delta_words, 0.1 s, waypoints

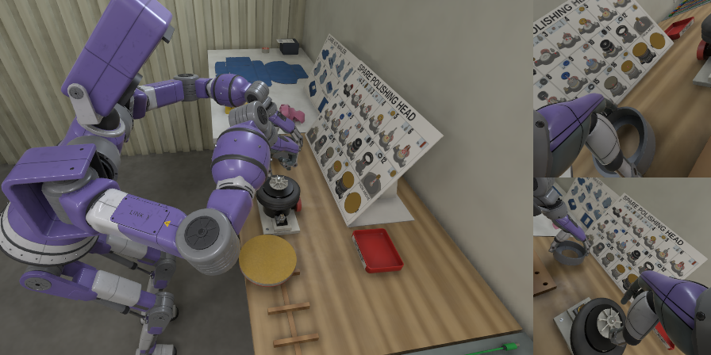R 52 533 662, 0 100 0, 86 0 52, 31, tips 15 15 124, 15 79 125, 6 44 75, -10 40 66. L 80 654 957, 0 100 0, -98 0 18, 96, tips 15 12 123, 21 -111 120, 4 -110 124, -13 -107 122. Base. Camera 703, 2 65 76, 100 -3 0

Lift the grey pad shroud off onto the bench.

R right 0 tipright 1 close 1t500500500i500500500m500500500r501500500 L right 1 down 22 away 10 tipaway 0 close 4t496459502i498521505m501523502r502512503 B500500500
